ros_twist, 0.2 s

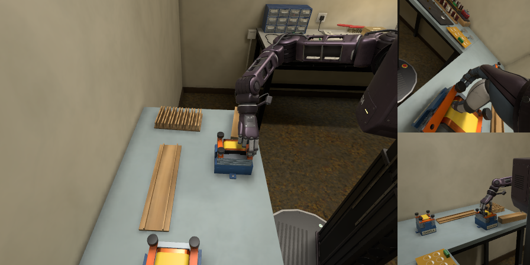R 405 81 122, 0 0 -100, -37 93 0, 42, tips 13 12 104, 21 68 105, 6 66 106, -8 34 56, -18 33 50. Base. Camera 382 652 662, 25 -71 -66, -94 -34 1

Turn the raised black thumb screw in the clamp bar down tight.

twist: {linear: {x: 0.056, y: -0.019, z: -0.002}, angular: {x: 0.00, y: 0.00, z: 0.00}}
gripper: {position: 0.040}
thumb: {thumb_x: 0.000, thumb_y: 0.000, thumb_z: 0.000}
index: {index_x: 0.000, index_y: 0.000, index_z: 0.000}
middle: {middle_x: 0.000, middle_y: 0.000, middle_z: 0.000}
ring: {ring_x: 0.000, ring_y: 0.000, ring_z: 0.000}
little: {little_x: 0.000, little_y: 0.000, little_z: 0.000}
cmd_vel: {linear: {x: 0.000, y: 0.000}, angular: {z: 0.00}}
